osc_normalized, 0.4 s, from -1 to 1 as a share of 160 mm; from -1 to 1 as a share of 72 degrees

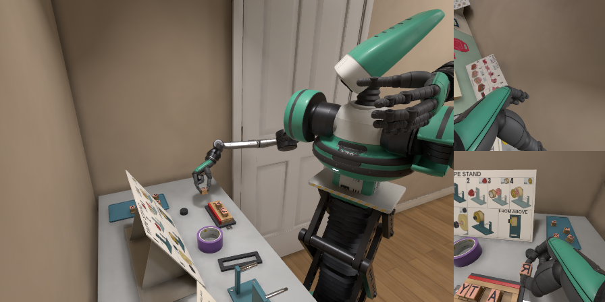R 237 -554 97, 30 51 -81, 87 -50 1, 9, tips 15 29 124, 16 63 125, 7 44 66, -10 40 58, -21 40 53. L 427 130 634, 54 -84 -9, -82 -55 18, 96, tips 15 12 123, 21 -106 124, 4 -106 125, -13 -107 122, -28 -104 102. Base. Camera 929 277 718, -66 -65 -38, -70 72 -1

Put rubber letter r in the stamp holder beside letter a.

[-0.027, 0.481, -0.038, 0.003, 0.000, 0.075, 1.00, 0.000, 0.000, 0.000, 0.000, 0.000, 0.000, 0.000, 0.007, -0.018, 0.001, 0.006, -0.007, -0.002, 0.003, -0.006, 0.000, 0.000, 0.000, 0.000, 0.000, 0.000, -1.00, 0.000, 0.000, 0.000, 0.000, 0.000, 0.000, 0.000, 0.000, 0.000, 0.000, 0.000, 0.000, 0.000, 0.000, 0.000, 0.000, 0.000, 0.000]
